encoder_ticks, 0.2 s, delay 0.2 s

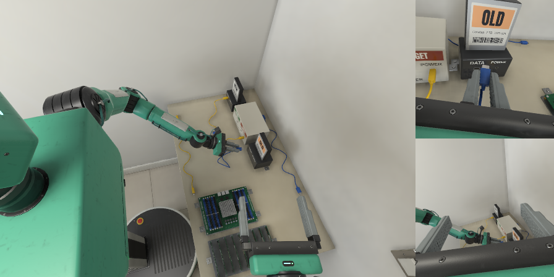R joints 31 29 -4 132 -87 67 -16, 472 -110 595, 25 96 -7, 97 -25 1, 110. L joints 9 47 -47 96 -45 -19 -87, 595 270 96, 89 -29 -35, -31 -95 1, 16. Torso joints 884. Base. Camera 317 -176 1019, 14 50 -85, 96 -26 0
2396,2376,2001,3549,1064,2814,1865,110,2155,2581,1509,3144,1534,1835,1056,16,884,0,0,2048

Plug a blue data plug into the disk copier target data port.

2396,2376,2001,3549,1063,2814,1865,110,2208,2670,1455,3118,1713,1768,1040,0,884,0,0,2048
